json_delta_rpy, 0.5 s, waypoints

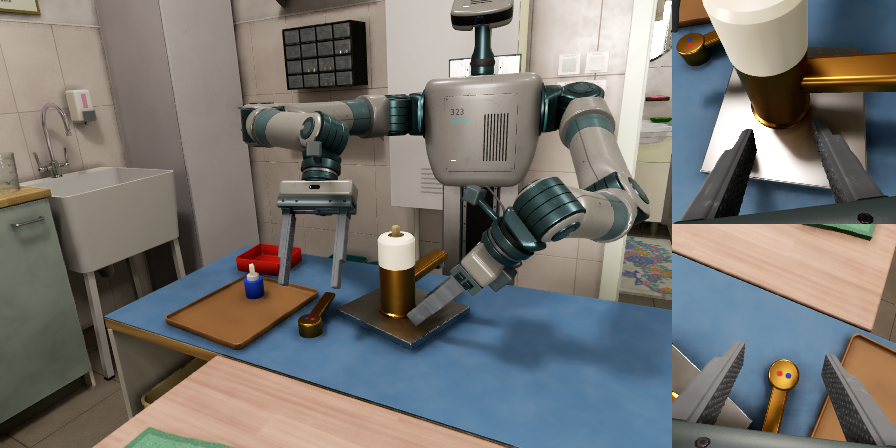R 797 -231 97, 55 4 -83, 8 -100 0, 78. L 730 -53 32, -17 -66 -73, -97 25 0, 57. Base. Camera 1423 53 400, -90 -33 -30, -33 94 -6

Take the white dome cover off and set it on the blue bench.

{"right": {"position": {"x": -49.9, "y": 81.2, "z": 82.5}, "rotation": {"roll": 0.2, "pitch": -1.7, "yaw": 6.6}}, "left": {"position": {"x": -0.4, "y": -1.6, "z": -16.0}, "rotation": {"roll": 0.9, "pitch": -0.4, "yaw": 0.0}}, "base": {"forward": -0.1, "left": 0.0, "turn_left": 0.0}}
